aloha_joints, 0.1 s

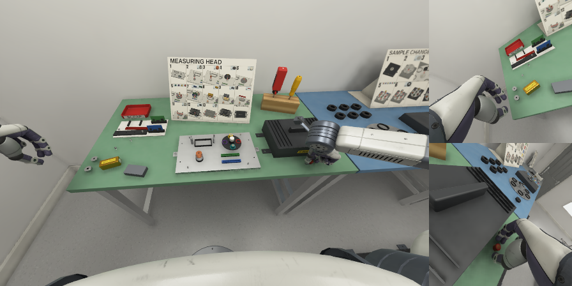R joints 105 75 -125 124 52 -94 128, 427 -432 18, 0 0 -100, 26 -97 0, 27, tips 15 26 125, 23 67 126, 7 67 125, -10 40 66, -22 39 60. L joints 96 105 -78 129 78 -74 37, 395 455 188, 0 1 -100, -98 -21 0, 12, tips 15 -33 124, 24 -61 126, 6 -61 125, -10 -40 66, -22 -39 60. Torso joints 622. Base. Head -5 49. Camera 128 -6 511, 65 -5 -76, -8 -100 0
[1.668, 1.833, -1.362, 2.246, 1.357, -1.298, 0.641, 0.13, 0.015, -0.033, 0.124, 0.024, -0.061, 0.126, 0.006, -0.061, 0.125, -0.010, -0.040, 0.066, -0.022, -0.039, 0.060, 1.836, 1.314, -2.176, 2.163, 0.906, -1.634, 2.235, 0.28, 0.015, 0.026, 0.125, 0.023, 0.067, 0.126, 0.007, 0.067, 0.125, -0.010, 0.040, 0.066, -0.022, 0.039, 0.060, 0.622, 0.000, 0.000, 0.000, -0.080, 0.856]

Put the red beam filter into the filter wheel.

[1.668, 1.833, -1.362, 2.246, 1.357, -1.298, 0.642, 0.13, 0.015, -0.033, 0.124, 0.024, -0.061, 0.125, 0.006, -0.061, 0.125, -0.010, -0.040, 0.066, -0.021, -0.039, 0.060, 1.837, 1.315, -2.176, 2.163, 0.906, -1.634, 2.234, 0.19, 0.015, 0.032, 0.125, 0.023, 0.060, 0.126, 0.007, 0.062, 0.125, -0.010, 0.041, 0.065, -0.021, 0.039, 0.059, 0.622, 0.000, 0.000, 0.000, -0.080, 0.856]
